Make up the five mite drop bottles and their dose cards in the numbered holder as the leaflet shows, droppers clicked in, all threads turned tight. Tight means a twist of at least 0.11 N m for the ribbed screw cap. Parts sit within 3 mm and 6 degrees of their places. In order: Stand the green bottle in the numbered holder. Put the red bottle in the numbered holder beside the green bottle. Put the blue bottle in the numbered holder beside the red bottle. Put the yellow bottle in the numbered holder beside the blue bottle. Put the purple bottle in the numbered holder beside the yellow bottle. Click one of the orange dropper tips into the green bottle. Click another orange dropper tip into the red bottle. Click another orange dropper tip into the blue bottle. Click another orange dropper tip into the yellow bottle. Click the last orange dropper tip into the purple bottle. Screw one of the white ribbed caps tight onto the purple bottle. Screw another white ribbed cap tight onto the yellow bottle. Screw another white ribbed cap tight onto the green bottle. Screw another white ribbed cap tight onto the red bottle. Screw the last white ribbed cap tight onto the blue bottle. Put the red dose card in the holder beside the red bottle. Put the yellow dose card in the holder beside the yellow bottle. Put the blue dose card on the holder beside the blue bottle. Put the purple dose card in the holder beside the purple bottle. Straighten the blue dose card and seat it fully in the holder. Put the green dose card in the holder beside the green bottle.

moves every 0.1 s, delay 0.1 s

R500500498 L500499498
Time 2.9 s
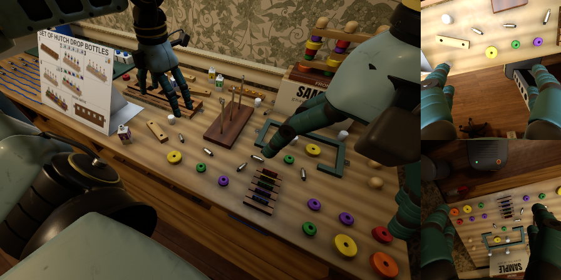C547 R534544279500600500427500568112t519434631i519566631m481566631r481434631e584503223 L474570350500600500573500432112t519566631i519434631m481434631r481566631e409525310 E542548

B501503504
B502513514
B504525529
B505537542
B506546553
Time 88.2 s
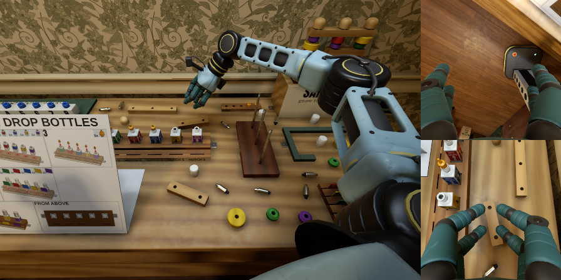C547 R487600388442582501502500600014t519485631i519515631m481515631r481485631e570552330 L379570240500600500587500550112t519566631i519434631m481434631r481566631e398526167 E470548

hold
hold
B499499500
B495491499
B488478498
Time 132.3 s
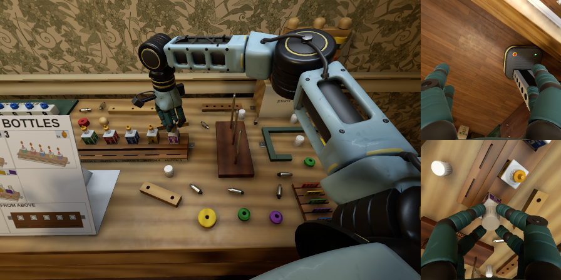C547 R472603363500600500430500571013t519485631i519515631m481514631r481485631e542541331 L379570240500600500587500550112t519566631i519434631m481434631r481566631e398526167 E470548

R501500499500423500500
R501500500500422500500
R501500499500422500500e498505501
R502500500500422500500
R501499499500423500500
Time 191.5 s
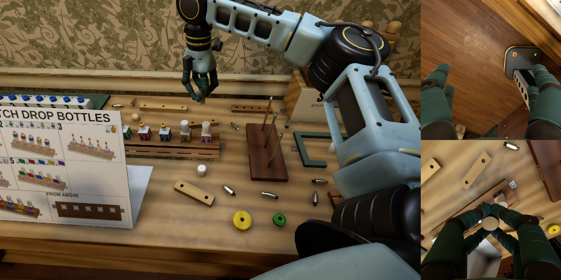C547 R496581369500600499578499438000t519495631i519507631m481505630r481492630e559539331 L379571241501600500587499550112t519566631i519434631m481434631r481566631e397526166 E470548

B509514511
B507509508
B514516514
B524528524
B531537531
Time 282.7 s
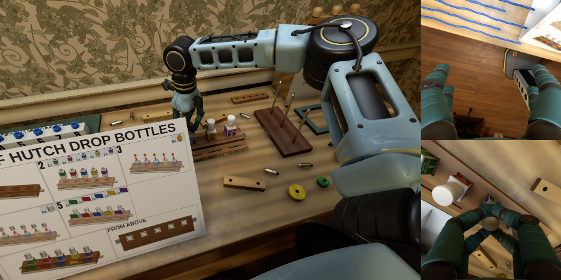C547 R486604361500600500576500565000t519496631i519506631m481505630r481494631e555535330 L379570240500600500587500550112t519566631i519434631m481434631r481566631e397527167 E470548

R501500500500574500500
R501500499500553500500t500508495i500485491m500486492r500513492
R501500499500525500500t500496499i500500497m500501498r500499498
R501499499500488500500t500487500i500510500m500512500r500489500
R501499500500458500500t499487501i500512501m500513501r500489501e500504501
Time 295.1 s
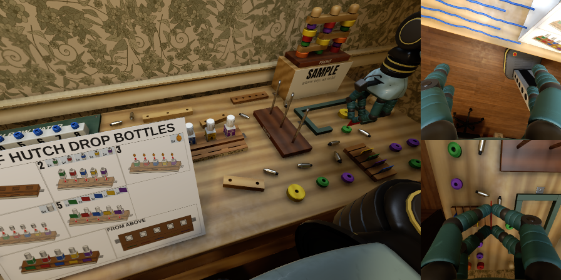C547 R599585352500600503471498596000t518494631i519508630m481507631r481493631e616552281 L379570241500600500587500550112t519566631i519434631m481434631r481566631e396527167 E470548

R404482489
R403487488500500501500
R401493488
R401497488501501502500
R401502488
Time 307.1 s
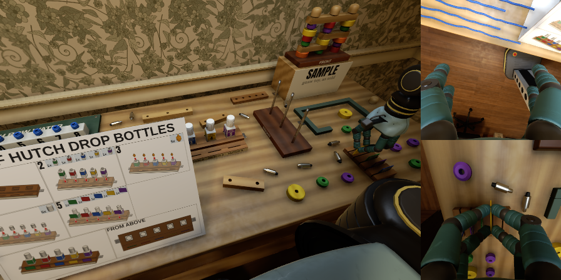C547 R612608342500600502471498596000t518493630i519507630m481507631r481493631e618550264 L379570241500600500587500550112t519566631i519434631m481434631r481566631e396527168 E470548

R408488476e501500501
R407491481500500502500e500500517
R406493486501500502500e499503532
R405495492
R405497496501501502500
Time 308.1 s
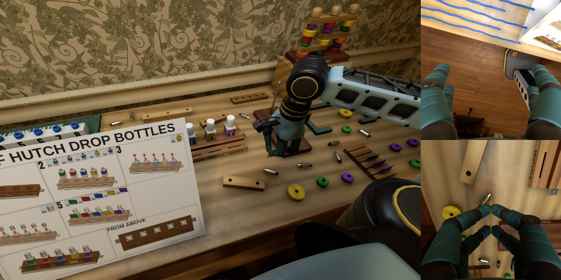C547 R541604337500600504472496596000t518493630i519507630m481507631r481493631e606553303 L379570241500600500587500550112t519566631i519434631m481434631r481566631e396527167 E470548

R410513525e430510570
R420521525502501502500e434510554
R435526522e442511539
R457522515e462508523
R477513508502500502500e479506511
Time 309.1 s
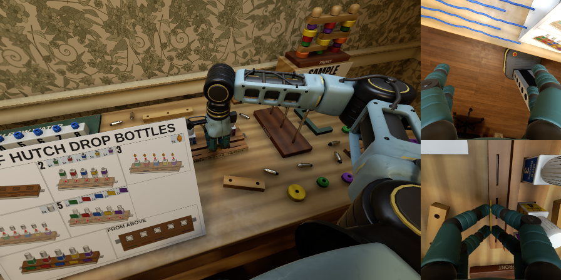C547 R506613348498600507473493596000t518493630i519507630m481507631r481493631e581558325 L379570241500600500587500550112t519566631i519434631m481434631r481566631e397527167 E470548

hold
R501502502
R500505508501499500500
R500508511
R500509508
R500509504
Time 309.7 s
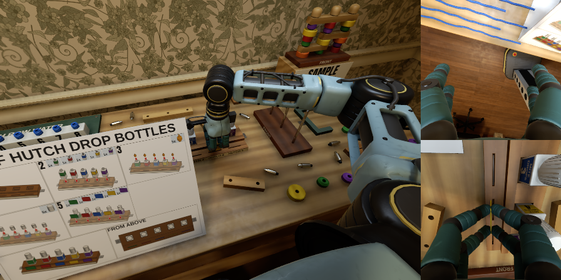C547 R506615351498600507472493596000t518493630i519507630m481507631r481493631e580558326 L379570241500600500587500550112t519566631i519434631m481434631r481566631e397527167 E470548

R501509501
R501509500
R501510501
R500509502
R500507502
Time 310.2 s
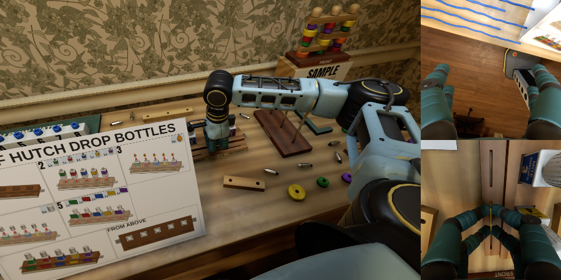C547 R506619352498600507472492596000t518493630i519507630m481507631r481493631e580560326 L379570241500600500587500550112t519566631i519434631m481434631r481566631e397527167 E470548

hold
hold
hold
Rt500503498i500494497m500493497r500507497
Rt500501499i500498499m500498499r500502499
Rt500499500i500501500m500501500r500499500
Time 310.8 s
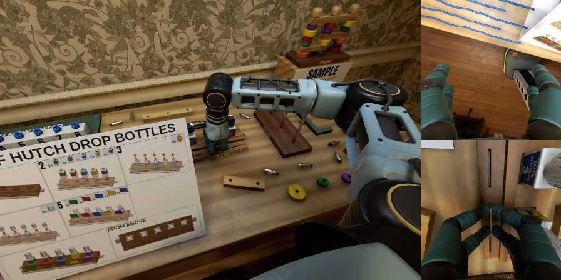C547 R505620352498600507472492596000t518493630i519507630m481507631r481493631e580560326 L379570241500600500587500550112t519566631i519434631m481434631r481566631e397527167 E470548

Rt500497500i500503500m500503500r500497500
Ri500503500m500503500r500497500
Rt500498500
Rm500502500r500498500
Rt500499501r500498500
hold
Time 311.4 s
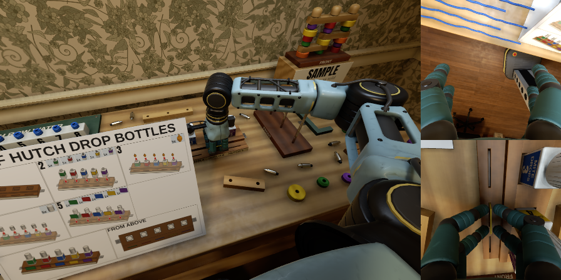C547 R505620352498600507472492596005t518489631i519511631m481511631r481489631e580560326 L379570241500600500587500550112t519566631i519434631m481434631r481566631e397527167 E470548

Rm500501500
hold
hold
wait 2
R501500500
hold
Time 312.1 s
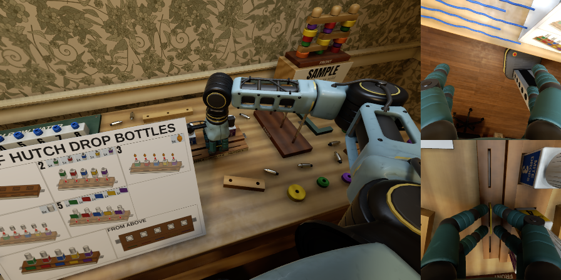C547 R505620352498600507472492596006t518489631i519511631m481512631r481488631e580560326 L379570241500600500587500550112t519566631i519434631m481434631r481566631e397527167 E470548

hold
R508488495
R517478489t500499500i500501500m500501500r500499500
R538474477499500500500i500502500
R559477466t500498500m500501500
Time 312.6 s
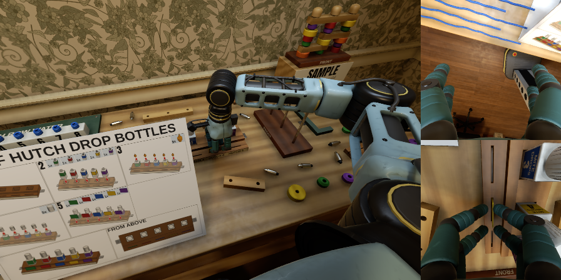C547 R510615349498600508472492596007t518488631i519512631m481512631r481488631e585558323 L379570240500600500587500550112t519566631i519434631m481434631r481566631e397527167 E470548

R576483460498500499500
R585488458498500499500
R589491460497500499500
R591494463e557483407
R593495467e545487399
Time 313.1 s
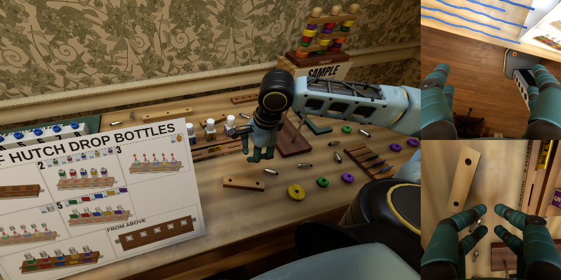C547 R540610335497600506472493596010t518487631i519513631m481513631r481487631e610552297 L379570241500600500587500550112t519566631i519434631m481434631r481566631e396527167 E470548

R594496471497500499500
R596497476
R597498481497500499500
R598499487498500498500e499494424
R599500492e494497444
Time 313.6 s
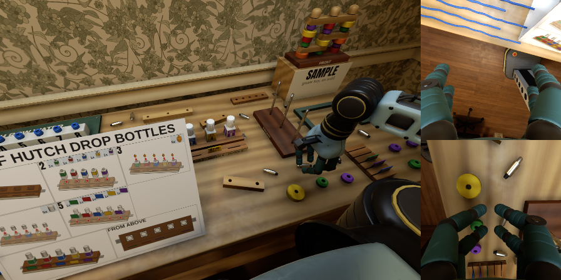C547 R577609327498600504472496596010t518487631i519513631m481513631r481487631e618549260 L379571241500600500587500550112t519566631i519434631m481434631r481566631e396528168 E470548

R599501497498500498500e494498462
R600502502e496500478
R600503507498499498500e499500495
R598505511e502503509
R589510513
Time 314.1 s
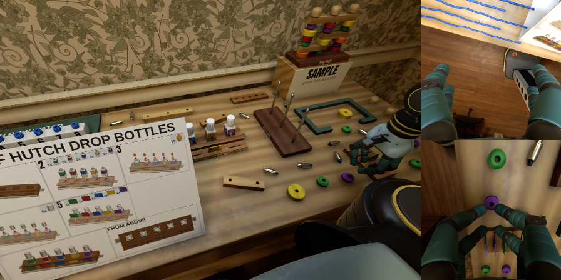C547 R615610328498600501471498596010t518487631i519513631m481513631r481487631e616548251 L379570241500600500587500550112t519566631i519434631m481434631r481566631e396527168 E470548

R577513514499500498500
R553512510499500498500
hold
hold
hold
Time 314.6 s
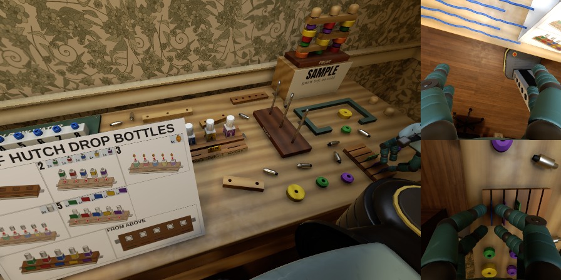C547 R634614331499600500471500596010t518487631i519513631m481513631r481487631e617550257 L379570241500600500587500550112t519566631i519434631m481434631r481566631e396528167 E470548

hold
hold
R501502499500500499500
R501504499
R500509499
R500513499
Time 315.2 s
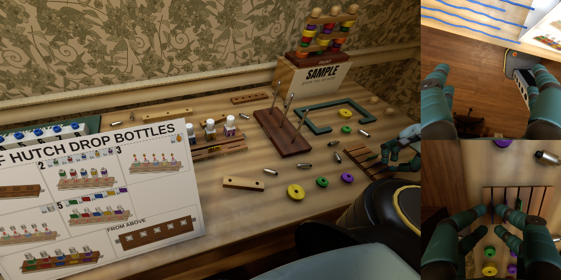C547 R635615331500600500471500596010t518487631i519513631m481513631r481487631e617550257 L379570241500600500587500550112t519566631i519434631m481434631r481566631e396528167 E470548

R500514499
R500513500t500505500i500496501m500495500r500505500
R500509501
R499506502t500505500i500496500m500495500r500505500
R499503502t500505500i500494500m500495500r500505500
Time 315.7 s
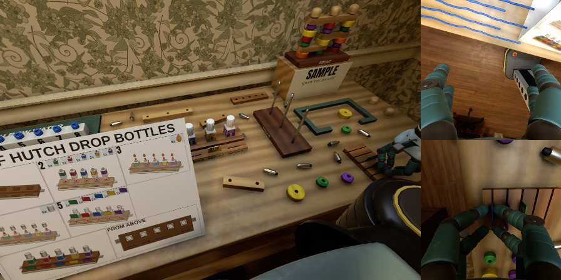C547 R635620331500600500471500596003t518491631i519510631m481509631r481491631e618551258 L379570241500600500587500550112t519566631i519434631m481434631r481566631e396528167 E470548

Rt500501499i500497499m500498499r500502499
Rt500503498i500493497m500494497r500506497
Rt500505497i500490495m500490495r500510495
Ri500492496m500491496r500509496
hold
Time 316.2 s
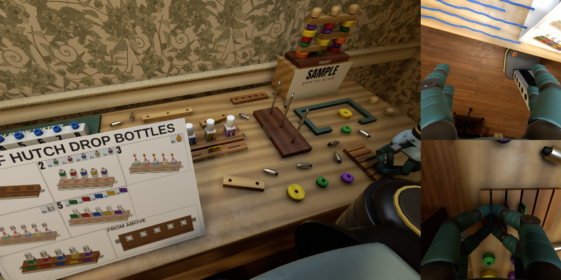C547 R635620332500600500471500596000t518493630i519507631m481507631r481493631e618551258 L379570241500600500587500550112t519566631i519434631m481434631r481566631e396528167 E470548

hold
hold
hold
R499500500
hold
hold
R499499499
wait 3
R495483500
R487468501
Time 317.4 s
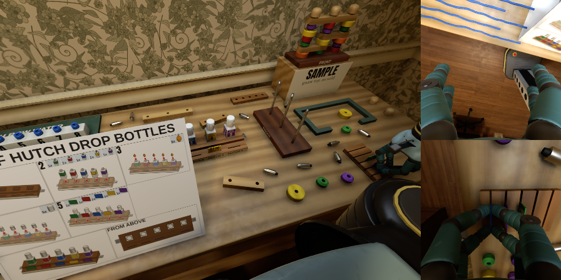C547 R634619331500600500471500596000t518493630i519507631m481507631r481493631e618550258 L379570241500600500587500550112t519566631i519434631m481434631r481566631e396528167 E470548

R465457503501500500500e499494493
R442456504
R422463505501501500500
R410471507501501501500
R405480507
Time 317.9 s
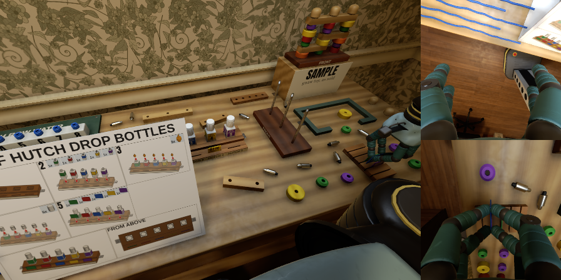C547 R614604334501600502471499596000t518493630i519507631m481507631r481493631e617548257 L379571241500600500587500550112t519566631i519434631m481434631r481566631e396528168 E470548

R402486507501500502500e501501529
R402491507e501503538
R401494506e499505549
R401497506501500501500e494507562
R401499506
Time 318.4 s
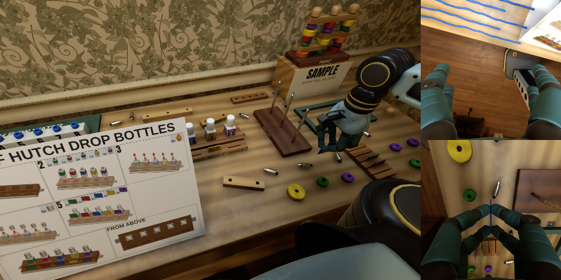C547 R576600337501600503472498596000t518493630i519507631m481507631r481493631e618548272 L379570241500600500587500550112t519566631i519434631m481434631r481566631e396527168 E470548

R401501507501500502500
R401502507501500502500
R400505507
R400506506502501502500
R400509506
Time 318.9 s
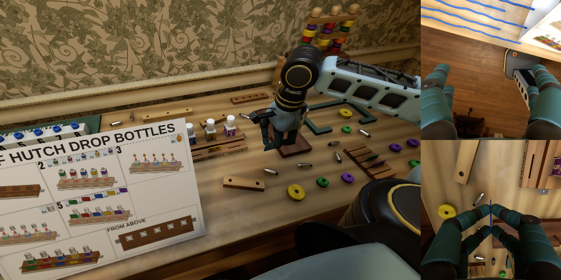C547 R538601341501600504472497596000t518493630i519507631m481507631r481493631e606553304 L379570241500600500587500550112t519566631i519434631m481434631r481566631e396527167 E470548

R401511505
R401514505502500502500e420518560
R404518505e417514549
R414525505502500502500e424514535 Le501498501
R429530504502500502500
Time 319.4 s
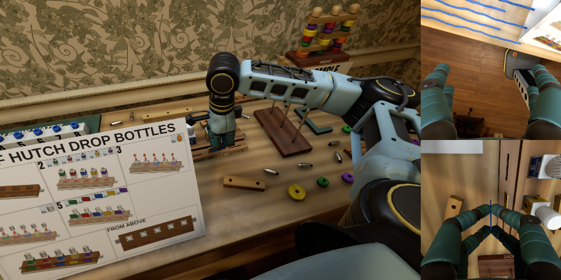C547 R502607344500600505473495596000t518493630i519507631m481507631r481493631e577559327 L379570241500600500587500550112t519566631i519434631m481434631r481566631e397527167 E470548

R453524502
R475515500502500502500
hold
hold
hold
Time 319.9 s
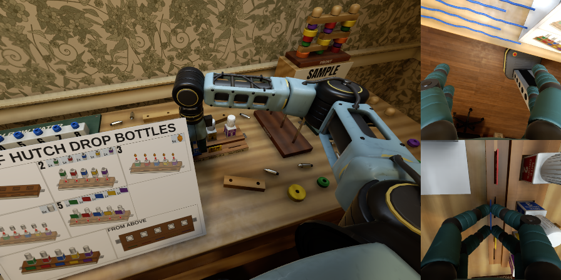C547 R490613345499600507473493596000t518493630i519507631m481507631r481493631e566562331 L379570240500600500587500550112t519566631i519434631m481434631r481566631e397527167 E470548

hold
R500500500
hold
R500501501
R499504505500501500500
R499506506
R499507505
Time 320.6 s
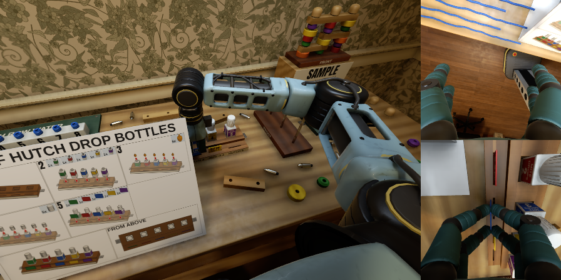C547 R489614346499600507473493596000t518493630i519507631m481507631r481493631e565563331 L379570241500600500587500550112t519566631i519434631m481434631r481566631e397527167 E470548

R500508502
R501508501
R501509501
R501510502
R500510502
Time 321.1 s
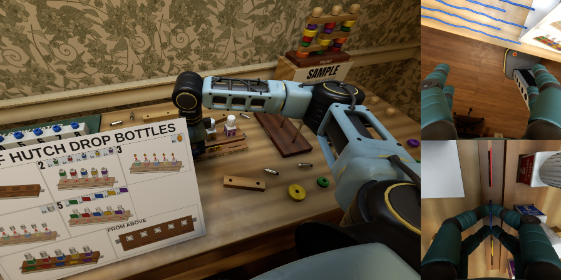C547 R489617347499600507474493596000t518493630i519507630m481507631r481493631e565564331 L379570241500600500587500550112t519566631i519434631m481434631r481566631e397527167 E470548

R500509501
hold
hold
hold
R500502499
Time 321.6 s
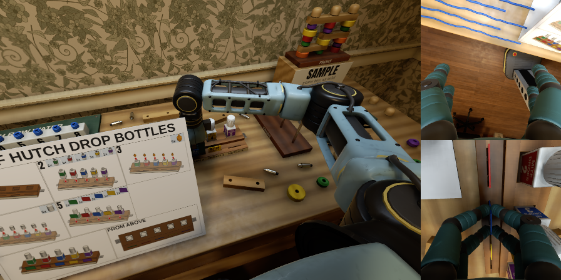C547 R489619348498600507474493596000t518493630i519507630m481507631r481493631e565564331 L379570241500600500587500550112t519566631i519434631m481434631r481566631e397527167 E470548

R500502498t500503499i500495498m500494497r500507497
Rt500501500i500498499m500498499r500502499
Rt500499500i500501500m500501500r500499500
Rt500497500i500503500m500503500r500497500
Rr500497500
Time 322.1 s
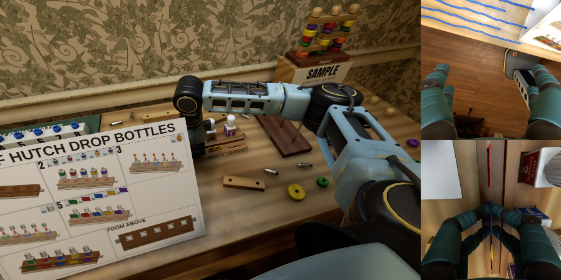C547 R489619347499600507474493596000t518492631i519508631m481508631r481492631e565565330 L379570241500600500587500550112t519566631i519434631m481434631r481566631e397527167 E470548

hold
Rt500499500i500502500m500502500r500498500
Rt500499500r500498500
Rt500498500
hold
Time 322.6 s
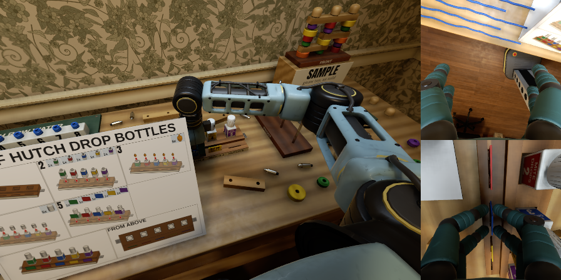C547 R489619347499600507474493596006t518489630i519511630m481511631r481488631e565565330 L379570241500600500587500550112t519566631i519434631m481434631r481566631e397527167 E470548

hold
hold
Ri500501500
hold
R502500500
hold
hold
R502500499
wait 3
R506485497
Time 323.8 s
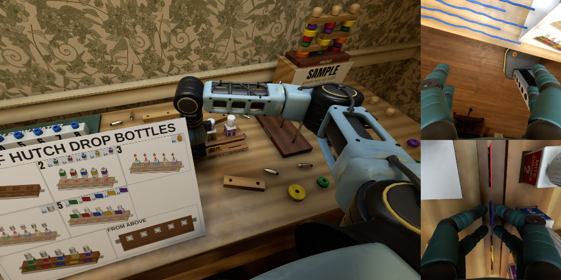C547 R489620347499600507474493596008t518488630i519512631m481512631r481488631e566565330 L379570241500600500587500550112t519566631i519434631m481434631r481566631e397527167 E470548

R514472493t500499500i500501500m500502500r500499500
R536464484
R559466475499499500500m500501500
R578473469
R589479467498499499500
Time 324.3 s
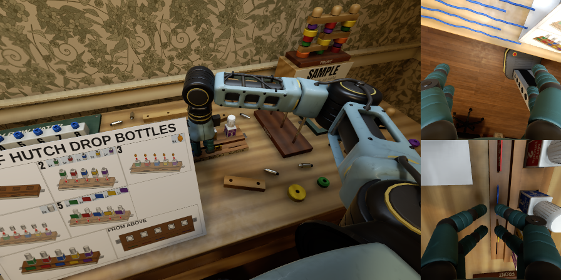C547 R500610342498600507473493596010t518487630i519513631m481513631r481487631e581560326 L379570240500600500587500550112t519566631i519434631m481434631r481566631e398527167 E470548

R593485469
R595488471497500498500
R596491475
R597492478e560476402
R598495483e547480395
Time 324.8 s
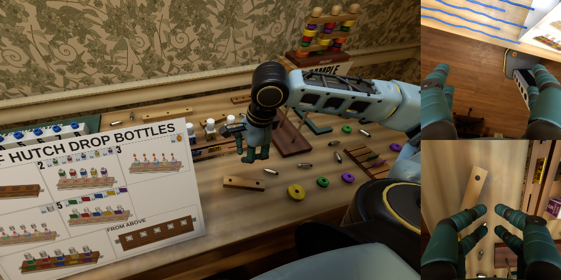C547 R535604331498600505473494596010t518487630i519513631m481513631r481487631e610551297 L379570241500600500587500550112t519566631i519434631m481434631r481566631e397527167 E470548

R599496486498500499500e530485397
R599498491498499499500e517488404
R600499495e506491417
R600500500498499499500e500495435
R600502503e497498452
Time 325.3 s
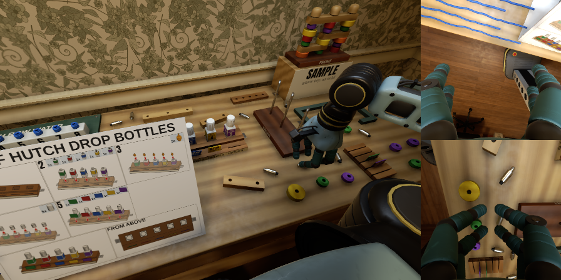C547 R573603328498600504472496596010t518487630i519513631m481513631r481487631e618546261 L379570241500600500587500550112t519566631i519434631m481434631r481566631e397527168 E470548

R600504508498500498500e497498472
R600507512e498499487
R599510516e500500502
R596514519499500498500e502504514
R586521520
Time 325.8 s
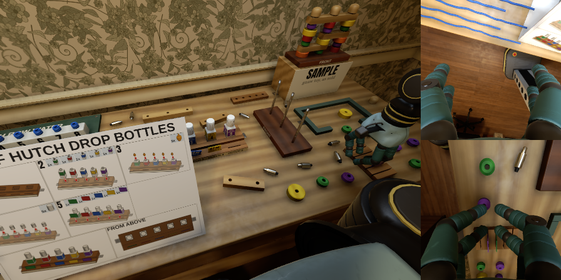C547 R611605332498600501471498596010t518487630i519513631m481513631r481487631e617546256 L379570241500600500587500550112t519566631i519434631m481434631r481566631e397527168 E470548

R572526518499499498500
R549521512
R527513506
hold
R504501500
